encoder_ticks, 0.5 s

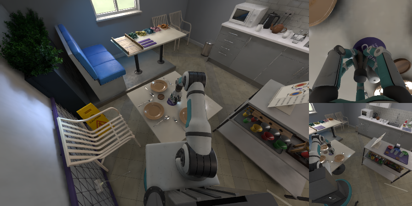R joints 10 67 72 0 41 -40, 689 -112 52, 0 0 -100, 87 49 0, 36, tips 0 -26 146, 24 -8 147, 15 21 147, -16 21 147, -25 -8 146. Torso joints 751. Base. Head -5 54. Camera 17 180 947, 58 -5 -81, -9 -100 0
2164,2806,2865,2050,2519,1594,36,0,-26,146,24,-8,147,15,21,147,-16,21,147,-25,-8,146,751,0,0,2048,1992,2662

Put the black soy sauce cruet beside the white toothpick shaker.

2164,2806,2865,2050,2519,1595,55,0,-36,146,35,-11,147,22,30,146,-22,30,146,-35,-12,146,751,0,0,2048,1991,2662
